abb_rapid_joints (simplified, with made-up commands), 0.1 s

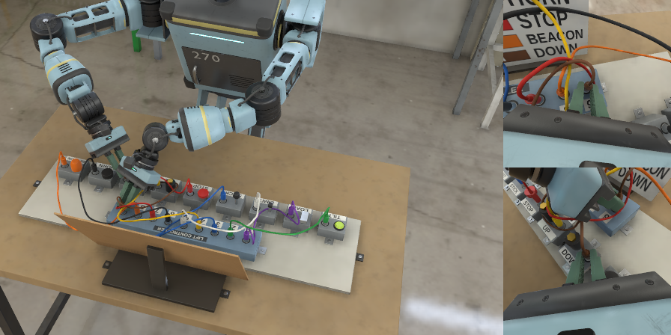R joints 114 52 -103 103 94 -35 -12, 562 -158 73, 34 57 -75, 86 -51 0, 13. L joints 109 -3 -96 58 58 -52 49, 677 -106 71, 59 -27 -76, -42 -91 -1, 13. Torso joints 426. Base. Camera 1576 437 1234, -69 -15 -71, -25 97 4
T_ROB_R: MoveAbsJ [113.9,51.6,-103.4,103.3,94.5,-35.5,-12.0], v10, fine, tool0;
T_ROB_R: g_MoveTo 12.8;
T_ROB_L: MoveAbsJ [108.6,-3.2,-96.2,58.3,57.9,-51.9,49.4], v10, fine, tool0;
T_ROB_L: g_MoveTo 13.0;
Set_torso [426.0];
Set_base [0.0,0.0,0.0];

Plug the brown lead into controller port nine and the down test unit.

T_ROB_R: MoveAbsJ [114.7,51.3,-103.2,103.6,94.6,-37.4,-11.1], v40, fine, tool0;
T_ROB_R: g_MoveTo 0.1;
T_ROB_L: MoveAbsJ [109.1,-3.4,-95.5,58.1,59.5,-53.4,48.0], v40, fine, tool0;
T_ROB_L: g_MoveTo 0.1;
Set_torso [425.1];
Set_base [-0.2,0.1,0.0];
